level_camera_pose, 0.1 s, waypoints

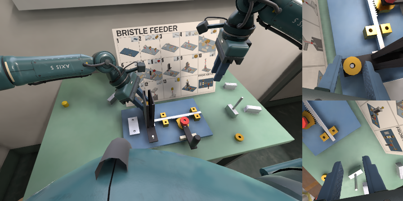R 217 275 348, 0 100 0, 14 0 99, 32. L -25 398 320, 56 82 -10, -18 1 -98, 35. Base. Head -12 50. Camera 1256, 0 77 64, 100 0 0
R554569337500600500514500599032 L494599330556582490482501402035 B500500500 E500500

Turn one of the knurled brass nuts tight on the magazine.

R554569337500600500513500599032 L494599330556582511519500402000 E500498
